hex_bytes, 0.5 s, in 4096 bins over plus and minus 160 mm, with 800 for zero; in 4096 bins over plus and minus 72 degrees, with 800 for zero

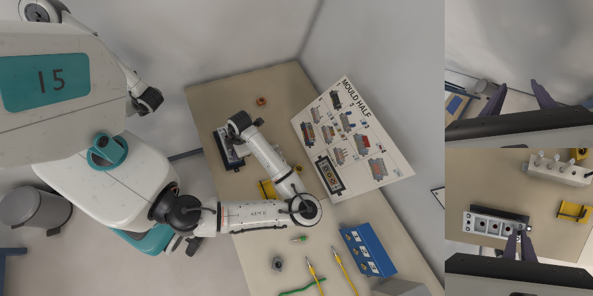R 61 818 342, 0 100 0, 37 0 -93, 11. L -370 714 509, -61 69 39, 68 20 70, 67. Base. Camera 1780, 1 91 42, 100 -1 0

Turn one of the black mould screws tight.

7F77F77F3801800811D388008008008008008007AA800800800
